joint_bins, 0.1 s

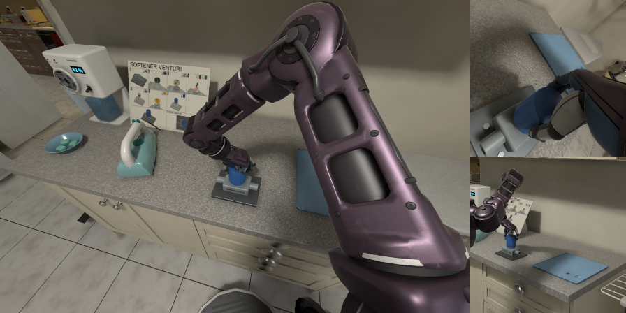R joints 122 4 -142 99 112 -79 163, 466 -101 107, 1 0 -100, -3 -100 0, 51, tips 13 6 105, 20 70 106, 5 71 105, -8 35 47, -18 35 43. Torso joints 715. Base. Camera 129 -18 527, 68 -15 -72, -21 -98 0

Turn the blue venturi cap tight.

128 128 128 128 128 128 128 119 127 120 129 128 132 128 128 131 128 128 127 128 128 128 128 128 128 128 128
